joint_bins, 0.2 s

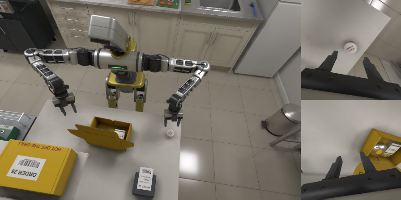R joints 115 83 -111 136 85 -73 30, 357 -269 182, 31 14 -94, -41 91 0, 50. L joints 110 95 -120 132 71 -73 49, 337 369 107, 26 4 -97, -16 99 0, 72. Torso joints 402. Base. Camera 843 239 1118, -56 -2 -83, -9 100 4

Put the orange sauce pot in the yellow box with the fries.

128 128 128 128 128 128 128 117 111 112 115 114 113 154 138 160 128 128 128 128
